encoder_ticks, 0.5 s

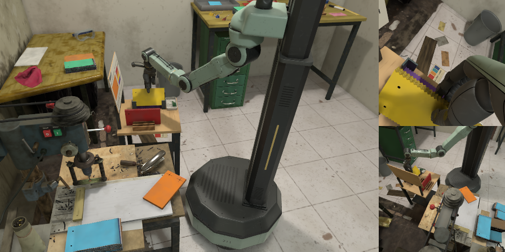R joints 31 43 61 -10 -92 38, 657 -356 607, -13 34 -93, 31 -88 -37, 14, tips 19 40 149, 31 72 150, 8 73 150, -13 52 68. Torso joints 379. Base. Camera 60 1142 1561, 16 -77 -62, -97 -23 3
2404,2532,2746,1935,1002,2476,14,19,40,149,31,72,150,8,73,150,-13,52,68,379,0,0,2048

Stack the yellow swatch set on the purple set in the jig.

2413,2550,2649,1939,1081,2481,49,19,22,149,31,91,150,9,91,150,-13,49,79,379,0,0,2048
